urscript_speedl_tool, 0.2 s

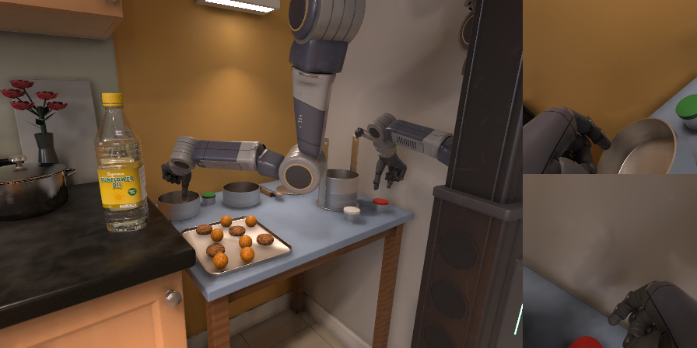R 430 310 998, -14 99 3, 83 10 55, 39, tips 15 11 124, 15 85 126, 6 44 73, -10 41 65, -21 39 59. L -258 291 905, -17 93 34, 41 38 -83, 45, tips 15 -6 124, 15 -88 125, 6 -44 74, -10 -40 66, -21 -39 60. Base. Camera 403, 0 26 97, 100 0 0

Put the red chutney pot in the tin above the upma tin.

speedl(in_tool([-0.006, 0.006, 0.065, 0.00, 0.00, 0.00]), a=5) # right
rq_move(135) # right
set_thumb([0.000, -0.034, 0.000]) # right
set_index([0.000, 0.015, 0.001]) # right
set_middle([0.000, -0.002, 0.007]) # right
set_ring([0.000, -0.005, 0.005]) # right
set_little([0.002, -0.003, 0.007]) # right
speedl(in_tool([0.000, 0.000, 0.000, 0.00, 0.00, 0.00]), a=5) # left
rq_move(135) # left
set_thumb([0.000, 0.000, 0.000]) # left
set_index([0.000, 0.000, 0.000]) # left
set_middle([0.000, 0.000, 0.000]) # left
set_ring([0.000, 0.000, 0.000]) # left
set_little([0.000, 0.000, 0.000]) # left
set_base([0.000, 0.000, 0.00])
